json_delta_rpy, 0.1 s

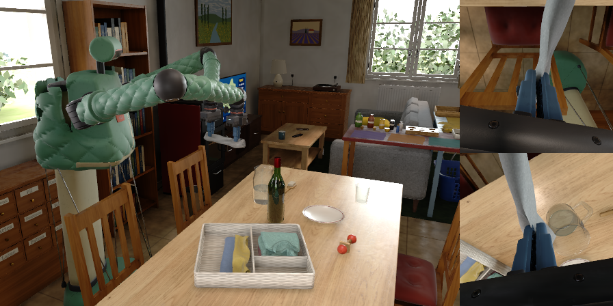R 740 -44 322, 0 0 -100, 53 85 0, 3. L 600 45 321, 0 0 -100, -53 -85 0, 4. Base. Camera 895 -1838 811, -10 95 -30, 99 10 0

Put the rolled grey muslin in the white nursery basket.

{"right": {"grip": 0.05}, "left": {"grip": 0.00}, "base": {"forward": 0.0, "left": -0.1, "turn_left": -3.3}}
